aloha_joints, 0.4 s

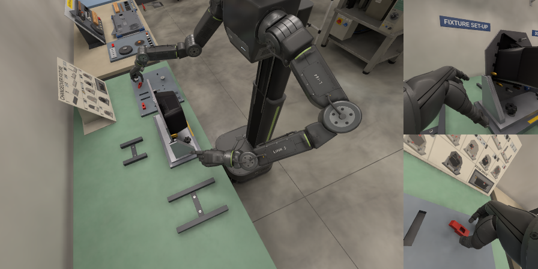R joints 28 19 7 65 5 -60 13, 609 -418 933, 0 0 -100, 91 -42 0, 22, tips 13 15 105, 13 63 105, 6 36 62, -8 34 56, -18 33 50. L joints -21 68 -11 101 0 24 95, 444 311 1033, 30 -73 -62, -89 2 -45, 61, tips 13 11 103, 13 -89 104, 6 -37 63, -8 -34 55, -18 -33 50. Torso joints 892. Base. Camera 522 691 1701, -13 -56 -82, -92 38 -11
[-0.366, 1.192, -0.186, 1.761, 0.005, 0.425, 1.653, 0.76, 0.013, 0.011, 0.103, 0.013, -0.089, 0.104, 0.006, -0.037, 0.063, -0.008, -0.034, 0.055, -0.018, -0.033, 0.050, 0.491, 0.326, 0.122, 1.131, 0.090, -1.039, 0.224, 0.27, 0.013, 0.015, 0.105, 0.013, 0.063, 0.105, 0.006, 0.036, 0.062, -0.008, 0.034, 0.056, -0.018, 0.033, 0.050, 0.892, 0.000, 0.000, 0.000]

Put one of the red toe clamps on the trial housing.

[-0.366, 1.192, -0.186, 1.761, 0.005, 0.425, 1.653, 0.76, 0.013, 0.010, 0.103, 0.014, -0.089, 0.104, 0.006, -0.037, 0.063, -0.009, -0.034, 0.055, -0.018, -0.033, 0.050, 0.504, 0.318, 0.115, 1.033, 0.084, -0.951, 0.222, 0.14, 0.013, 0.023, 0.105, 0.013, 0.056, 0.106, 0.006, 0.036, 0.063, -0.008, 0.034, 0.055, -0.018, 0.033, 0.050, 0.892, 0.000, 0.000, 0.000]
